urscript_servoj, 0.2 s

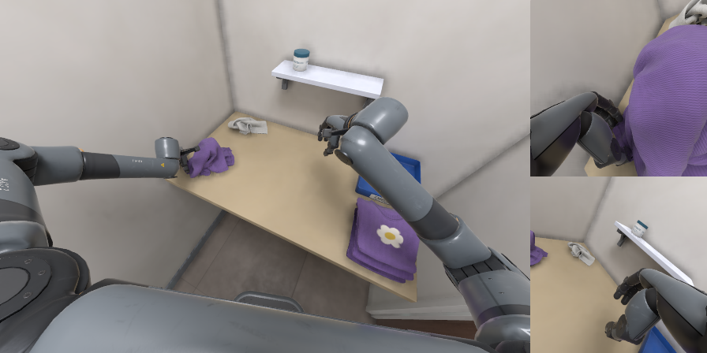R joints 30 42 -30 125 28 -84 48, 574 -117 248, 13 9 -99, 98 14 14, 42, tips 17 17 123, 26 76 125, 6 76 124, -15 76 121. L joints 62 75 -103 89 36 -41 106, 613 444 17, 0 -1 -100, -80 -60 1, 46, tips 17 -16 124, 26 -77 125, 6 -78 125, -15 -78 121. Torso joints 684. Base. Head 8 52. Camera 125 10 632, 61 8 -79, 14 -99 0
servoj([0.5317, 0.7254, -0.5239, 2.1899, 0.4809, -1.4740, 0.8339]) # right
rq_move(144) # right
set_thumb([0.017, 0.017, 0.123]) # right
set_index([0.026, 0.076, 0.125]) # right
set_middle([0.006, 0.076, 0.124]) # right
set_ring([-0.015, 0.076, 0.121]) # right
servoj([1.0865, 1.3020, -1.8011, 1.5618, 0.6320, -0.7100, 1.8520]) # left
rq_move(134) # left
set_thumb([0.017, -0.016, 0.124]) # left
set_index([0.026, -0.077, 0.125]) # left
set_middle([0.006, -0.078, 0.125]) # left
set_ring([-0.015, -0.078, 0.121]) # left
set_torso([0.684])
set_base([0.000, 0.000, 0.0000])
set_head([0.1386, 0.9078])

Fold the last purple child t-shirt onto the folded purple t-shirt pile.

servoj([0.5357, 0.7220, -0.5282, 2.1855, 0.4788, -1.4745, 0.8353]) # right
rq_move(145) # right
set_thumb([0.017, 0.018, 0.123]) # right
set_index([0.027, 0.076, 0.124]) # right
set_ring([-0.016, 0.076, 0.121]) # right
servoj([1.0776, 1.2937, -1.8010, 1.5486, 0.6277, -0.7026, 1.8556]) # left
rq_move(133) # left
set_thumb([0.017, -0.015, 0.124]) # left
set_base([0.000, 0.000, 0.0001])
